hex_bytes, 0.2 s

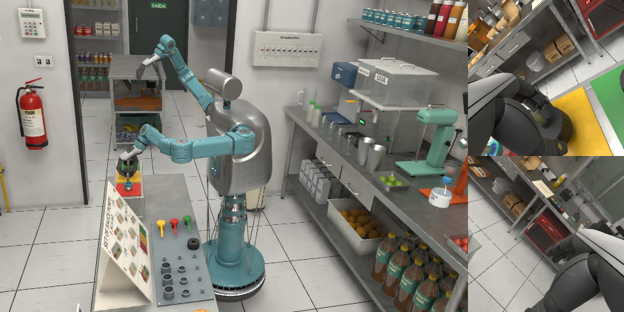R -430 553 2129, 0 100 0, -94 0 -34, 96, tips 15 -12 123, 21 106 124, 4 106 125. L -448 900 1667, 0 100 0, 86 0 51, 41, tips 15 -17 124, 24 -74 125, 6 -73 125. Base. Camera 1039, 3 42 91, 100 -8 0

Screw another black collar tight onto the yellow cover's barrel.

8008008008008008000008008008008008008008008008008077FF7FD81880F9A6B96800800800800800800800800800800800800
